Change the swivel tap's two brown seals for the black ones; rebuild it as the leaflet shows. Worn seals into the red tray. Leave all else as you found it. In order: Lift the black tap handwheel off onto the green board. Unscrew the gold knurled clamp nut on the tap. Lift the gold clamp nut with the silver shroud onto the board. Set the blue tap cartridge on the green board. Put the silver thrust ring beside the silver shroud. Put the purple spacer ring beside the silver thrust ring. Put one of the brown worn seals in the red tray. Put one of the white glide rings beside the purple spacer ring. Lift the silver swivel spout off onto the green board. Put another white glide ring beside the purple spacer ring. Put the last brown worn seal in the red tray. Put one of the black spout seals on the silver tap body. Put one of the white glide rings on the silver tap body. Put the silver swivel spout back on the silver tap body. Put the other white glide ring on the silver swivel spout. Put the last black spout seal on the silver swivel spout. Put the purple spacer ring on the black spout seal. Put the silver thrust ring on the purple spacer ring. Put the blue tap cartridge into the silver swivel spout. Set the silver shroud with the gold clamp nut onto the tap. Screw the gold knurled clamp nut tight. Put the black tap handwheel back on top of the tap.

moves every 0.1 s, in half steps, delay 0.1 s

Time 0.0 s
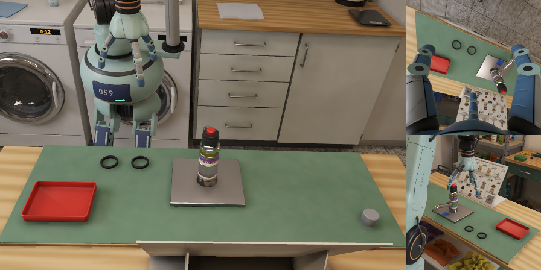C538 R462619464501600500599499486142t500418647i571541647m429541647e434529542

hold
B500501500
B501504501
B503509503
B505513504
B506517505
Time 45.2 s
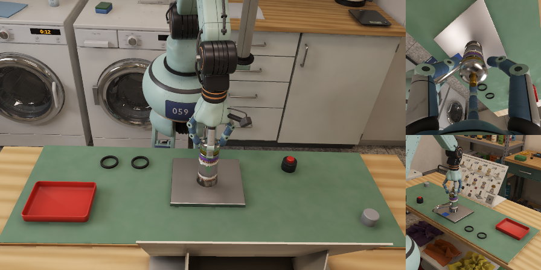C538 R514657432500600500407500464059t500462647i533518647m468519646e503537497

R500500500500610500500
R500500500499608502500
R500500500499608502500
R500500500497608501500
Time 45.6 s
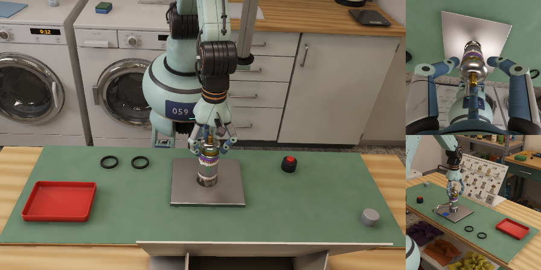C538 R514657432500600500410500544059t500462647i533518647m468519646e503537497

R500500500497600501500
R499500502500562500500
R500500500500522500500
R500500500500504500500
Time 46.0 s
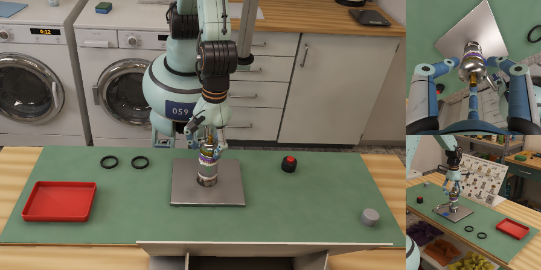C538 R514657432500600500458500591059t500462647i533518647m468519646e503537497

hold
Rt500505500i495498500m504498500
hold
Rt500505500i495498500m504498500
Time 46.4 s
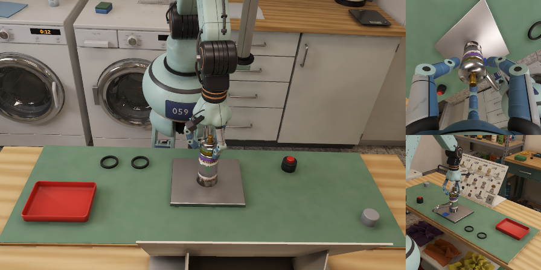C538 R514657432500600500460500592058t500463647i532518647m468518646e503537497

R500500500500498500500t500505500i495497500m504498500
R500500500500490500500t500501500i495497500m504498500
R500500500500454500500i495497500m504498500
R500500500500414500500t500505499i495497498m504498499
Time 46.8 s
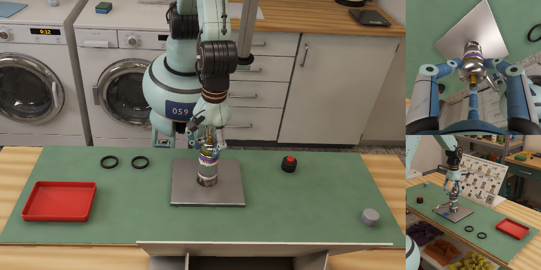C538 R514656432500600500453500588048t500467647i526516647m472516647e503537497

R500500500500396500500t500512497i489492495m511494496
R500500500503394499500t500517494i482488491m518490492
R500498500503394499500t500517494i481487491m519490492
R500498500501392498500
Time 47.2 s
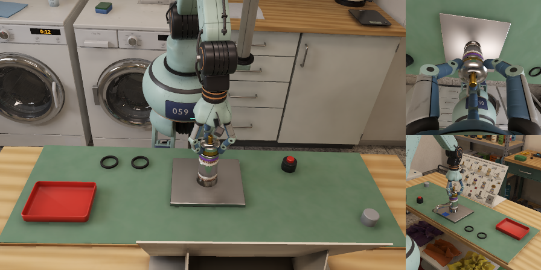C538 R514657431500600500405500530045t500469647i525516647m473515646e503537497

R499498502500392500500i482487491
R499498502500394500500
R499496502501394498500
R499496502503392499500
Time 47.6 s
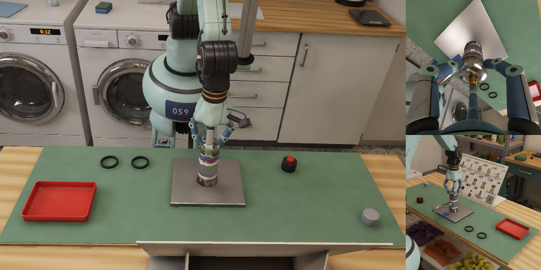C538 R514656431500600500412500452045t500469647i525515647m474515646e503537497

R499496502502392501500
R499496502500394500500
R499496502501394498500
R499496502501392498500
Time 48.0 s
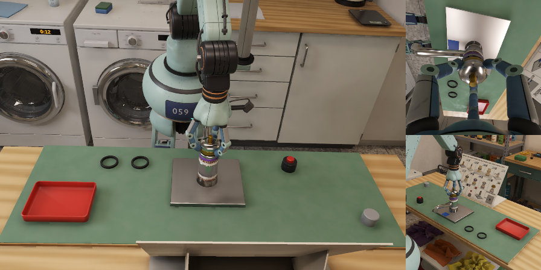C538 R514656431500600500475500403045t500469647i526515647m474516646e503537497

R499496502500394500500
R499496502502392501500
R499496502502392501500
R497496501500394500500
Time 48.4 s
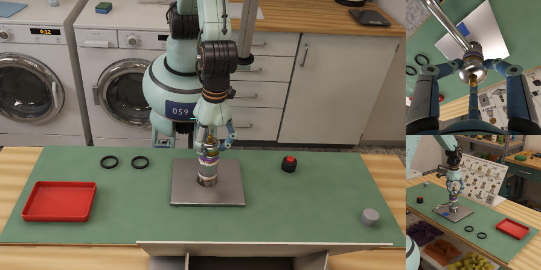C538 R514656432500600500554500416044t500470647i526516647m474516646e503537497

R497496501500394500500
R498496499502394501500
R500494500502394501500
R500494500500394500500
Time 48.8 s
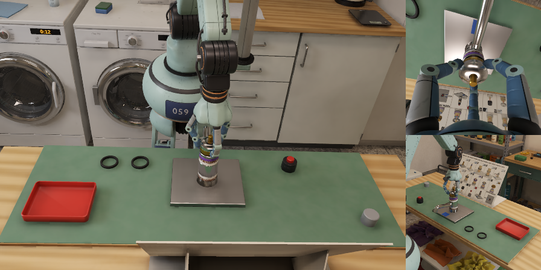C538 R514656432500600500598500481044t500470647i526516647m474516646e503537497

R498494499501394498500
R499498502501394498500
R500500500500392500500
R500498500500394500500
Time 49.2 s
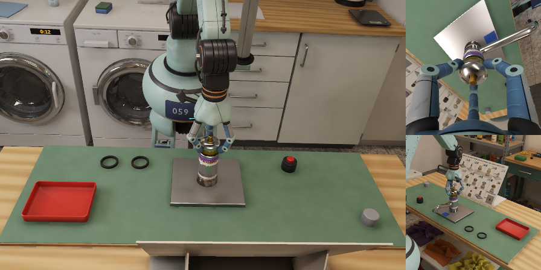C538 R514656432501600500582500558044t500470647i526515647m474516646e503537498

R500498500500394500500
R500498500500402500500
R500498500500438500500
R500500500500478500500
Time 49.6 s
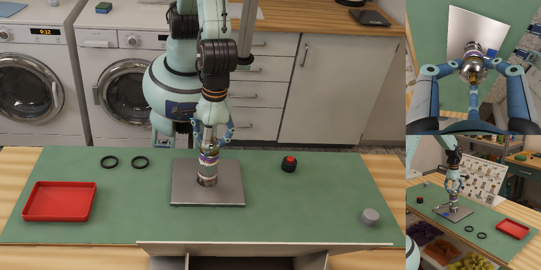C538 R514656432500600500526500597044t500470647i526515647m474516646e503537498

Ri482486491m517489492
hold
R500496500
R500490500
